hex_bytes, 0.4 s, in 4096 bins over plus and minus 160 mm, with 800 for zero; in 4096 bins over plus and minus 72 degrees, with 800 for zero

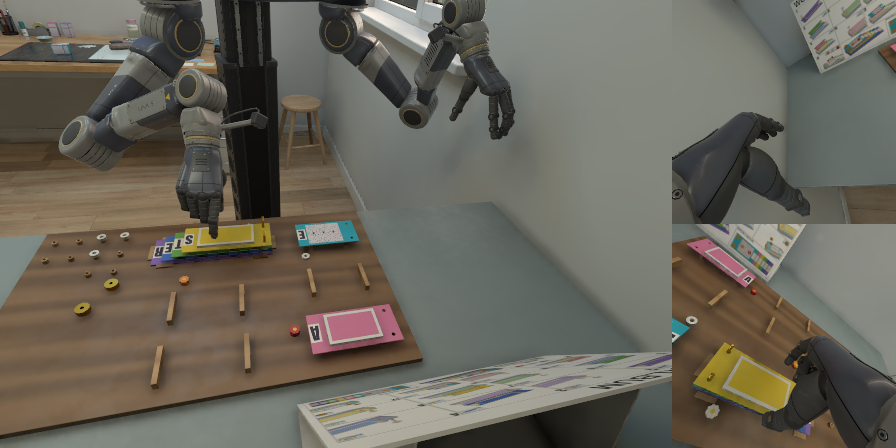R -199 427 532, -1 100 -1, 15 -1 -99, 50, tips 15 0 124, 15 87 122, 6 44 75, -10 40 66, -21 39 59. L 332 279 746, 3 100 -3, -56 4 83, 96, tips 15 12 123, 21 -106 124, 4 -106 125, -13 -107 122, -28 -104 102. Base. Camera 1311, 5 62 79, 100 -8 0

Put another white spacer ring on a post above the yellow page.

4EA83C81E7FB84196BBC08138C072A81C73B788800800800800800800800800800800800800800800800000800800800800800800800800800800800800800800800800800800
